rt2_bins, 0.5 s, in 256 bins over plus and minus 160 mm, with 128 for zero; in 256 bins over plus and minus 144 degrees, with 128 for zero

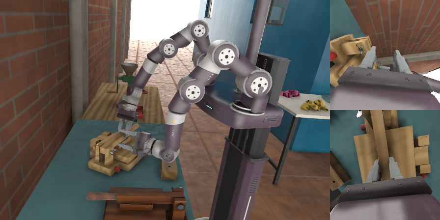R 459 -194 116, 28 32 -90, 76 -65 1, 27. L 493 -30 181, 74 -67 0, -22 -24 95, 50. Base. Camera 676 906 683, -34 -87 -35, -94 32 10

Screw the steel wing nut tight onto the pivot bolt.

0 129 128 132 128 128 128 136 108 144 143 128 128 128 119 128 128 128
